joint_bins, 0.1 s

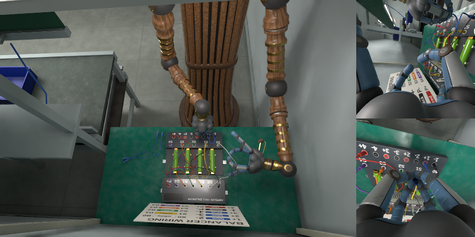R joints -48 -8 19 115 0 -100 -26, 466 -59 152, 12 1 -99, 56 82 8, 6, tips 0 -16 179, 12 -3 182, -1 10 180, -13 1 179. L joints 23 29 -25 60 89 -106 -40, 653 75 303, -27 -94 -20, -78 33 -53, 21, tips 0 20 163, 146 0 157, 0 -20 163, -143 0 160. Torso joints 623. Base. Camera 934 -63 1466, -39 -11 -92, -4 99 -10

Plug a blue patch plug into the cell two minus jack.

128 127 127 121 128 136 128 0 128 128 128 128 128 128 128 128 128 128 128 128 128 128 128 128 128 128 128 28 128 128 128 128 128 128 128 128 128 128 128 128 128 128 128 128
